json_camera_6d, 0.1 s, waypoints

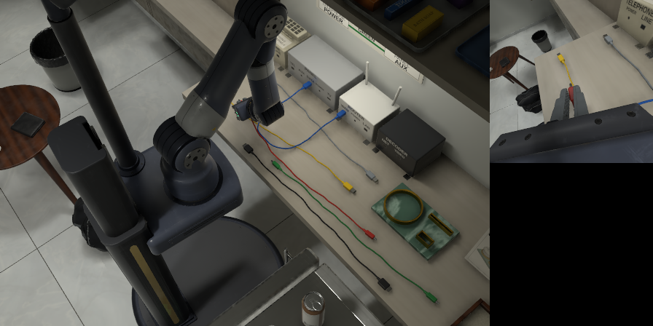R -6 -188 1741, -32 -19 93, 87 -44 21, 11. Camera 1418, -9 -55 -83
{"arm": {"position": [-0.006, -0.188, 1.741], "rotation": [-0.371, -0.875, -0.311, 0.872, -0.444, 0.209], "gripper": 0.011}}

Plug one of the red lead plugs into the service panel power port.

{"arm": {"position": [0.017, -0.200, 1.729], "rotation": [-0.228, -0.930, -0.288, 0.963, -0.260, 0.077], "gripper": 0.000}}
